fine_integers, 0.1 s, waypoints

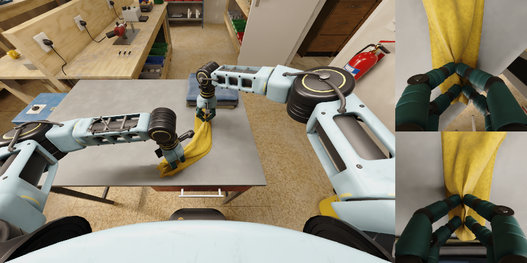R 553 -39 178, -1 0 -100, 0 100 0, 0, tips 18 -6 132, 19 9 132, -19 11 132, -19 -6 132. L 329 87 178, 0 0 -100, -82 -58 0, 0, tips 19 -1 130, 19 -12 133, -19 -7 133, -19 9 132. Base. Head 0 55. Camera 126 1 662, 57 0 -82, 0 -100 0
55270,-3920,17785,-24,-31352,70,0,1819,-624,13169,1857,948,13159,-1857,1096,13218,-1857,-591,13235,32897,8723,17783,27841,-14460,-34,0,1904,-96,12957,1857,-1225,13289,-1857,-665,13283,-1857,891,13242,0,0,0,-14,9585

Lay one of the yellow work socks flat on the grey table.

55910,-2615,16379,4,-31442,26,45,1831,2438,11083,1857,-3236,9893,-1857,-3116,9890,-1857,3546,9682,33448,10025,16420,27873,-14472,-35,0,1858,-2705,11078,1857,3229,9834,-1857,3593,9613,-1857,-3300,9847,18,10,2,78,9556
